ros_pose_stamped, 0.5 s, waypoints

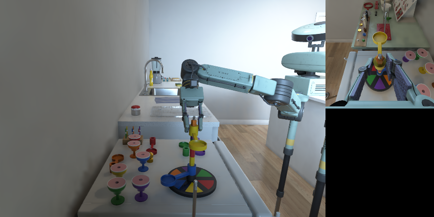R 808 379 1065, 1 71 -71, 100 -2 0, 32. Base. Camera 920 1034 1292, -1 -97 -25, -100 1 0
pose: {position: {x: 0.8079, y: 0.3787, z: 1.0655}, orientation: {x: -0.660, y: -0.645, z: -0.273, w: 0.270}}
gripper: {position: 0.0324}
base: {forward: 0.0000, left: 0.0000, turn_left: 0.000}

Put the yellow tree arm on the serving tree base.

pose: {position: {x: 0.8081, y: 0.3788, z: 0.9625}, orientation: {x: -0.661, y: -0.646, z: -0.271, w: 0.269}}
gripper: {position: 0.0185}
